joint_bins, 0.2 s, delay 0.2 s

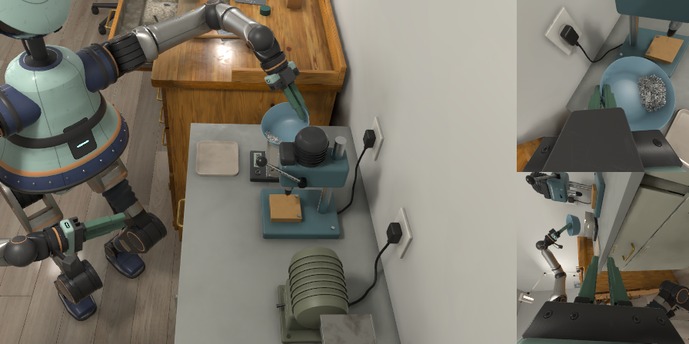R joints 34 65 -51 120 132 -32 -161, 392 -74 56, 21 95 -22, -3 -21 -98, 16. L joints 124 79 -105 101 78 -70 10, 527 450 178, 67 10 -74, -14 -96 -26, 5. Torso joints 258. Camera 1090 -424 1075, -42 52 -74, 73 68 7

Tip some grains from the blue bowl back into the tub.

128 128 128 128 128 128 128 52 142 119 108 154 123 131 184 2 127
